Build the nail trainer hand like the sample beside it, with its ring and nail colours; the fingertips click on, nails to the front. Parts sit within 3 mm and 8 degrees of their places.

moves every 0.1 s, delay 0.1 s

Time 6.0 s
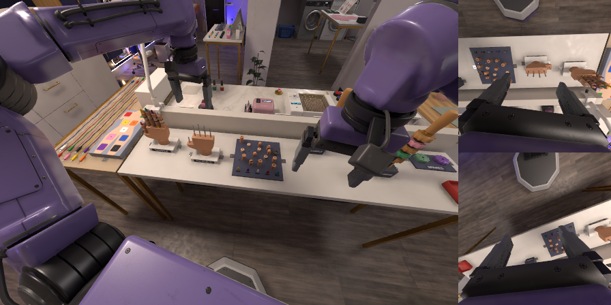C550 R548561292500600500406500534094e607515233 L473567363500600500406500534094e417518301

hold
B500500497
B502500490
B504500480
R501500500 B506500469
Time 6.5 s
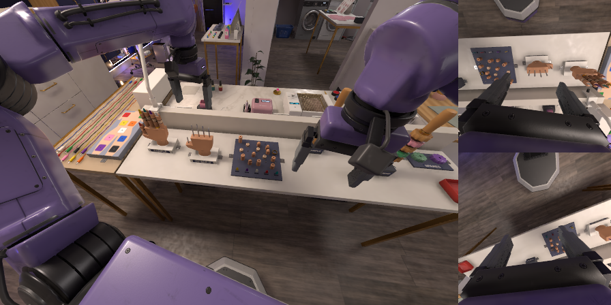C550 R548561293500600500406500534094e607515234 L473567363500600500406500534094e417518300

L502500501 B507500460
L502500500 B509500450
R501500499 L502500500 B510499442
L502500500 B512499434
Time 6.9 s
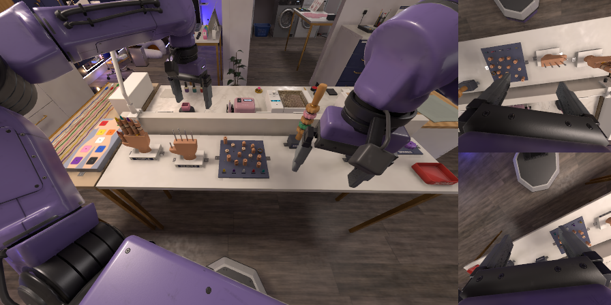C550 R548561292500600500406500534094e606515235 L473567363500600500406500534094e415518299

B513499429
R502500500 B514499424
B515499419
B516499416
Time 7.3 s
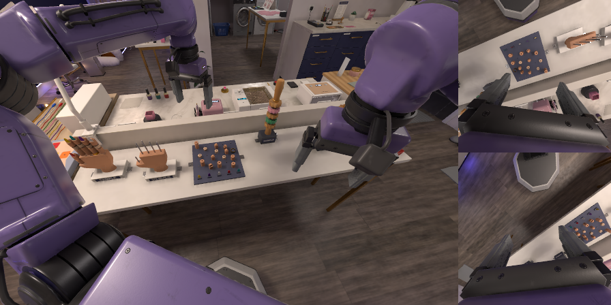C550 R548561292500600500406500534094e606515236 L473567363500600500406500534094e415518298

L501499499 B516499414
B516499413
R500500499 B515499414
B515499416
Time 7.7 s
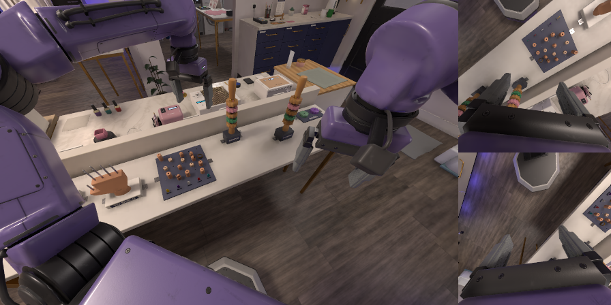C550 R548561292500600500406500534094e606515236 L474567363500600500406500534094e415518298

B515499419
B514499424
B513499430
B511499437
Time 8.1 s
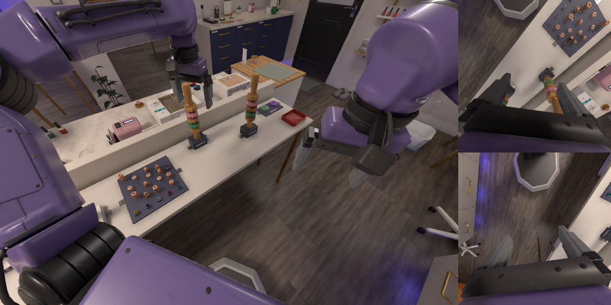C550 R548561292500600500406500534094e606515235 L474567363500600500406500534094e415518298

L499500499 B510499445
B509499453
R499500500 L498500499 B507499463
B505499472
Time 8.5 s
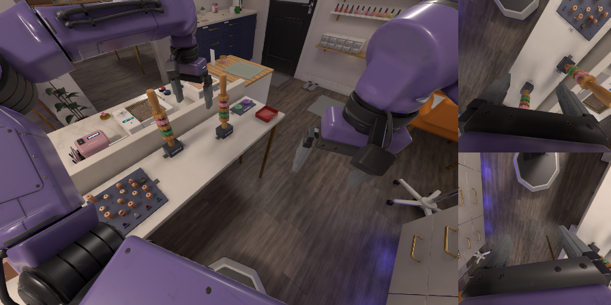C550 R548561292500600500406500534094e606515234 L473567363500600500406500534094e416518300

B503500483
R498499500 L497499499
B501500503
B502500512
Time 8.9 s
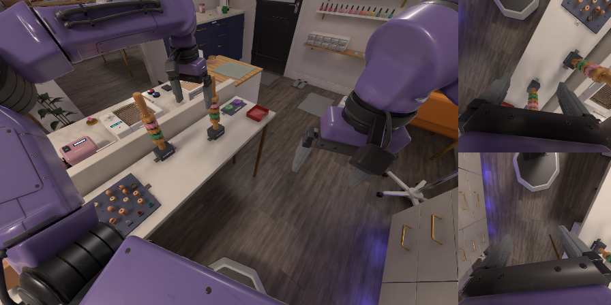C550 R548561292500600500406500534094e607515233 L473567363500600500406500534094e417518301

R499500500 B503500522
B505500532
B506500540
L499500500 B507500548
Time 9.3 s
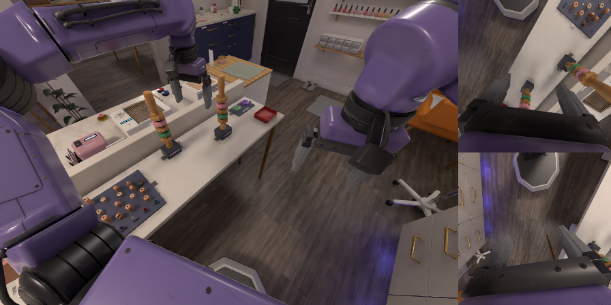C550 R548561293500600500406500534094e607515232 L473567363500600500406500534094e418518302

R499500501 B508500555
L498500499 B510500563
B511500569
R499500501 B511500575
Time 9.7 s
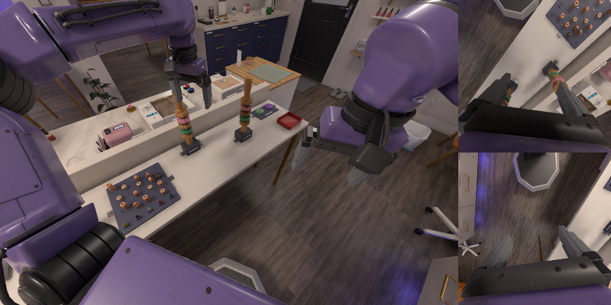C550 R548561293500600500406500534094e607515231 L473567363500600500406500534094e419518303

B512501579
B513501583
B513501586
L499500500 B513501588
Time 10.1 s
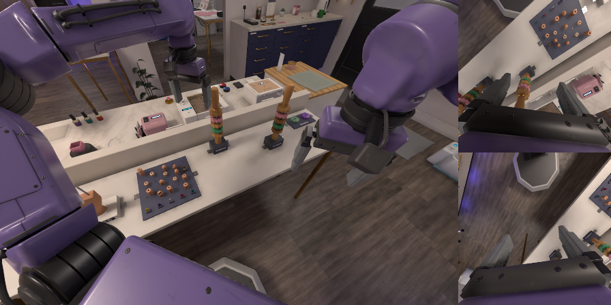C550 R547561293500600500406500534094e607515230 L472567363500600500406500534094e419518303

B513501590
B514501590
B514501589
B513501586
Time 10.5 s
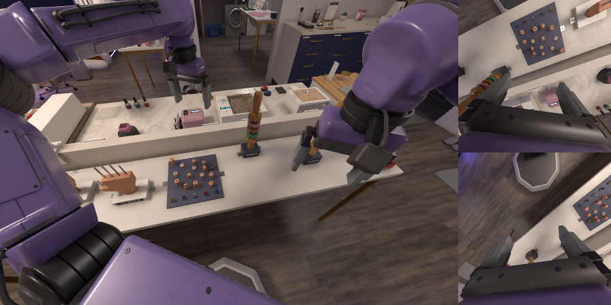C550 R547561293500600500406500534094e607515230 L472567363500600500406500534094e419518302

B512501583
B512501579
L500499499 B512501574
B511501568
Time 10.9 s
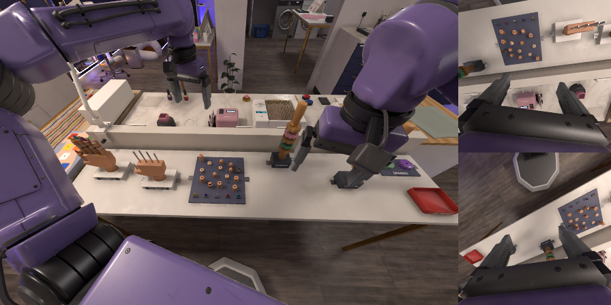C550 R547561293500600500406500534094e607515230 L472567363500600500406500534094e419518302

B509501561
L501500500 B508500554
L501499499 B507500546
B506500538
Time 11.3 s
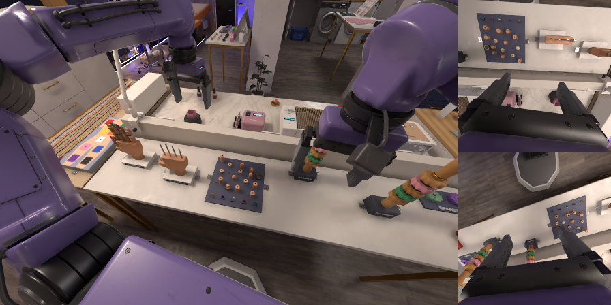C550 R547561293500600500406500534094e607515231 L472567363500600500406500534094e418518302

R501500499 B505500529
L502500500 B503500520
B502500511
hold
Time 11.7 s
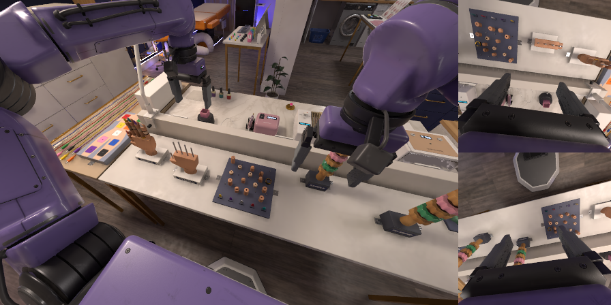C550 R548561293500600500406500534094e607515233 L473567363500600500406500534094e417518301

hold
R501500499 L501500500
hold
hold
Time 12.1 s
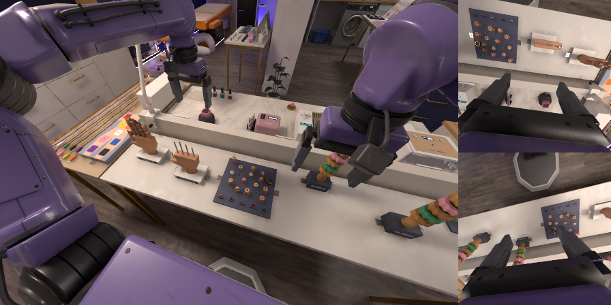C550 R548561292500600500406500534094e607515234 L473567363500600500406500534094e417518301

R500500500
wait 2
R510498494500501500500 L509508495
R521496489500504500500 L519516489500499500500
R537493481500509500500 L533528481500496500500
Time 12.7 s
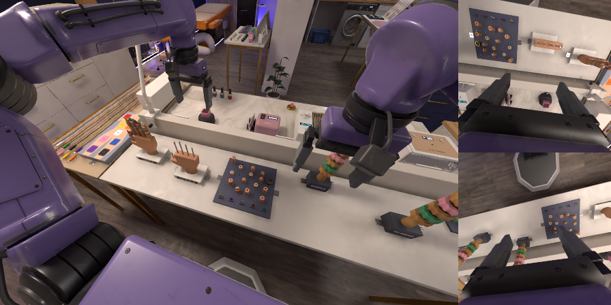C550 R549561292500600500406500535094e607515233 L474568363500600500406500534094e418518301

R549491475500515500500e529521466 L542535475500493500500
R556490471500519500500e533529464 L547540472500490500500e519497506
R558490470500521500500e533533464 L549543471500488500460e523497507
R558490470500522500500e527531461 L549544471500487500460e527497508
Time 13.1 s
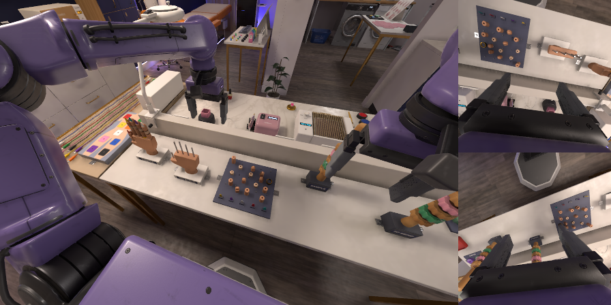C550 R563558284500600501413499549094e615521223 L486579356500600500404499527093e421517302

R558490470499522499500e523531462 L548545471500487499460
R558489469499522499500e519531463 L548545471500487499473
R557490470499521499500 L548545471500487499500
R550491474499517500500 L548545472500487499500
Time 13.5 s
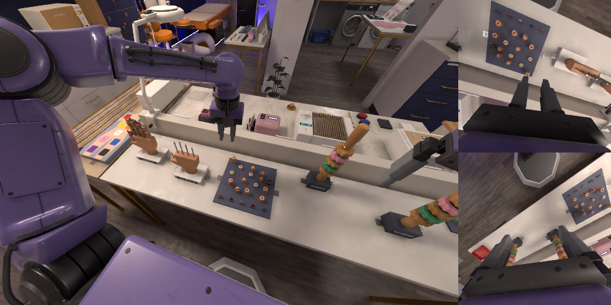C550 R582555275500600501426499568094e623531211 L502593347499600500401499513027e431516305

R540493479499511500500 L548546472500487499500
R526495486 L547546473500487499500
L546547473500486499500e551509506
R505499497500501499500 L545548474500486499500e552513505
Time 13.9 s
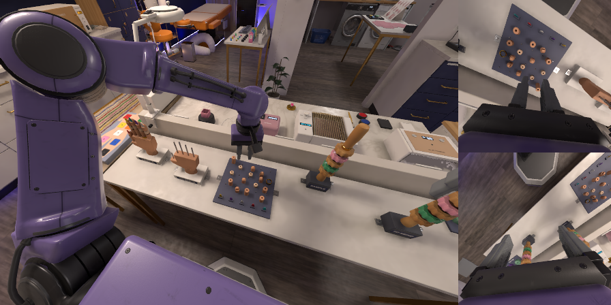C550 R594553268499600500435499576094e626538202 L517607338499600500400499499027e446516307

L545550474500487499500e553517504
L544551475500488499500e554520502
L542552476500489499500e552523501
L534548480500492499500e545524501
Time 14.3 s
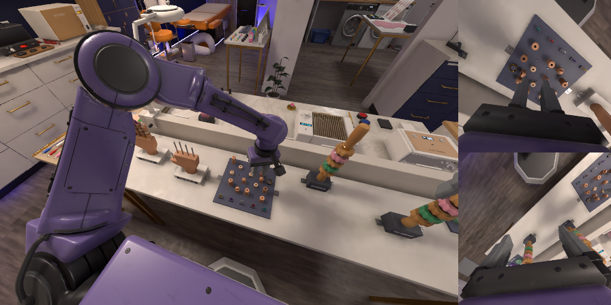C550 R595553268500600500436500577094e626538201 L531623330500600500401499484027e462520308

L524542486500495499500e535522501
L514528492e521515501
Le511508501
hold
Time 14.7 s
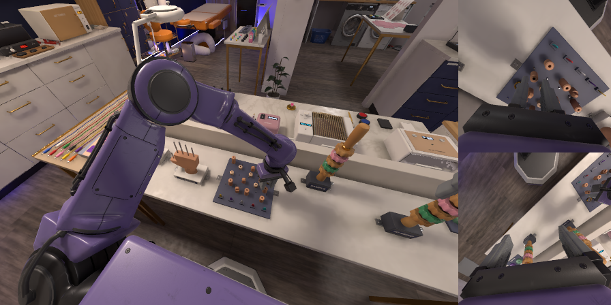C550 R594553268500600500436500577094e625538201 L538636325500600499402500479027e475527308

hold
L500501500
hold
L500504501
L499510501
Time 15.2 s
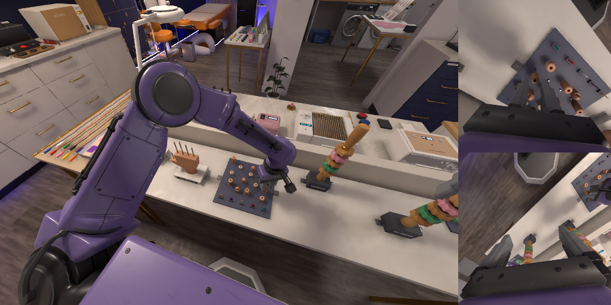C550 R595553268500600500436500577094e626538201 L539637325500600500402500478027e476528308

L499516501
L499519500
L500516500
L500512500
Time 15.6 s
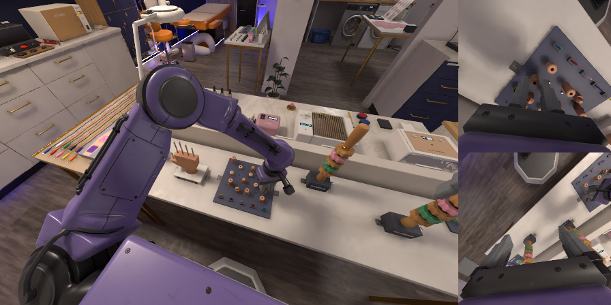C550 R595553268500600500436500577094e626538201 L538641325500600500402500479027e477530309

L500508500
L500504500501500500500
hold
hold
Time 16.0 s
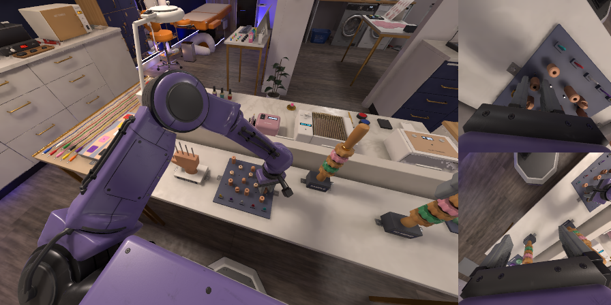C550 R595553268500600500436500577094e626538201 L538644325500600500402500479027e479532309

L500500500500500500485
hold
hold
hold
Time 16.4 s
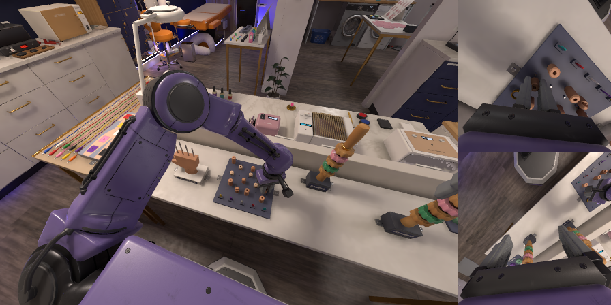C550 R595553268500600500436500577094e626538201 L538644325500600500402500479018e479532309

L500500500500500500493
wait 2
L497488500e492494500
L492476499500499500500e485485498
L477465499500497500500e472473495
R499499500 L461462497500495500500e462465491
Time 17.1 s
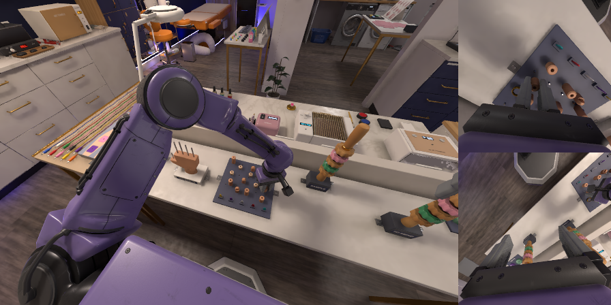C550 R594553268500600500436500577094e625538201 L537640325500600500402500478018e477530309

L446464496500490500500e453462488
L438467496500486501500
L433472496499482501500
L432474497499480501500
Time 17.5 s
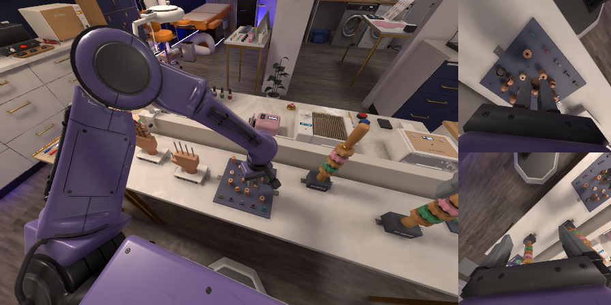C550 R594553268500600500436500577094e626538201 L521628324501600501405501468018e464518305

L430477498499479501500e445473476
L430478499499479501500e444477474
L429480500499479501500e443481472
L429481502500478501500e445485469
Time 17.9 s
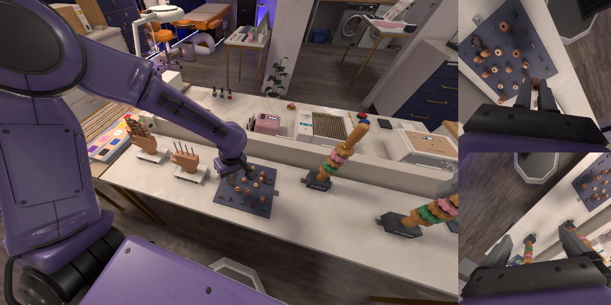C550 R594553268500600500436500577094e626538201 L500621324501600501415501448018e447509298

L428482503500478501500e447488466
L430483504500479501500e446494467
L439486504499482500500e431513481
L450489504499485501500e409543500
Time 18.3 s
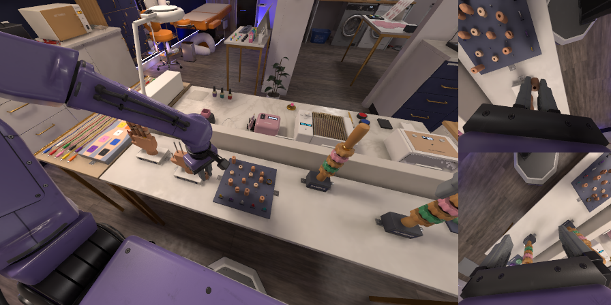C550 R594553268500600500436500577094e626538201 L478615325501600501429501430018e429505288

L459492505499487501500e395576513
L461494508500488501500e396602515
L459494512501487501500e410622509
L456493514501486501500
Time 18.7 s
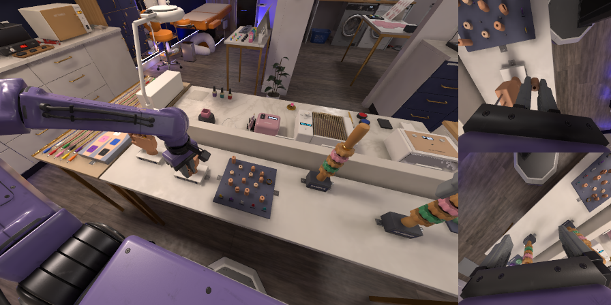C550 R595553268500600500436500577094e626538201 L465612326501600499439500421018e399523289

L453493517501485501500
L448495525501483501500
L446498535500481502500e487572488
L454504548500481502500e498520497
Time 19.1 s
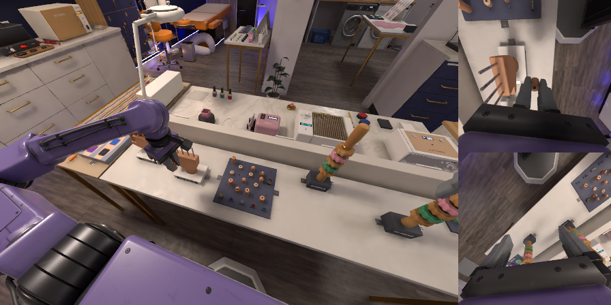C550 R595553268500600500436500577094e626538201 L450609332502600500453501412018e380563288

L469508555500483502500e504476509
L488511554500488501500e512454519
L502511547501493501500e517454524
L507508531
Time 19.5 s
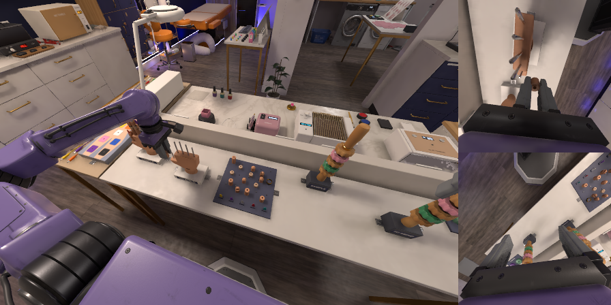C550 R594553268500600500436500577094e626538201 L441612348500600499469499405018e380564289

L505504517
hold
hold
hold
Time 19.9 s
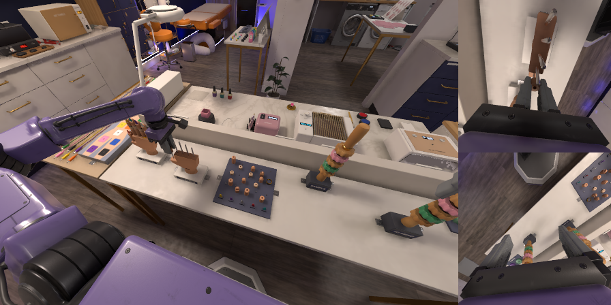C550 R594553268500600500436500577094e626538201 L443613354500600500470500405018e384556294

L500501501
L500502501
L500503501
L500506501
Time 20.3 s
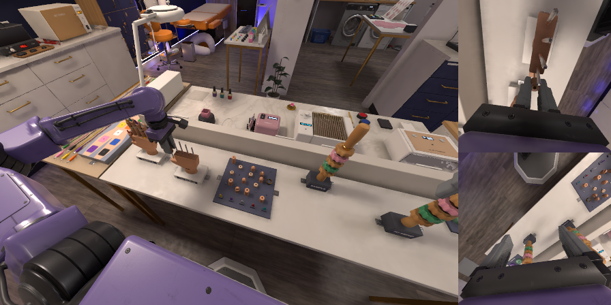C550 R594553268500600500436500577094e626538201 L443613354500600500470500405018e384556294

L500510500
L500519500
L500527500
L500527500
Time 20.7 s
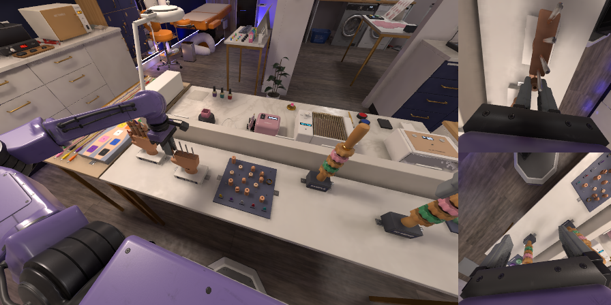C550 R594553268500600500436500577094e626538201 L443617354500600500470500405018e384556294

L500521500
L500512500
hold
hold
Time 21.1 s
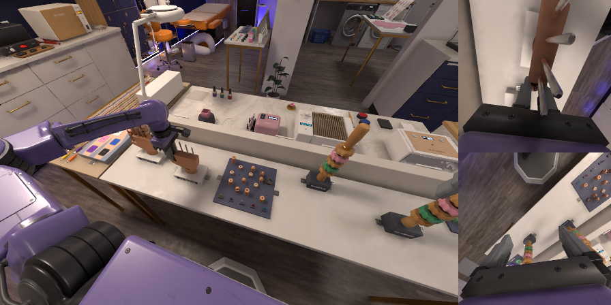C550 R594553268500600500436500577094e626538201 L443624354500600500470500405018e384557295

hold
hold
L500501500499500500510
hold
hold
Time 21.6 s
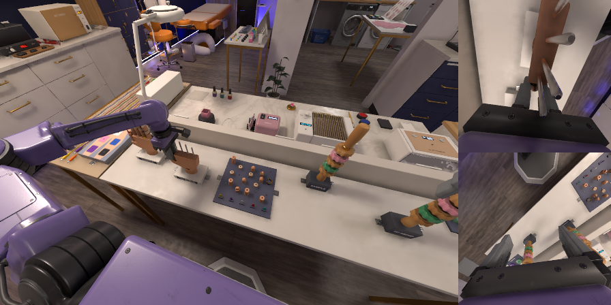C550 R594553268500600500436500577094e626538201 L443624354500600500470500405028e384557295

hold
L500492500
L500479500
L502462499501501500500
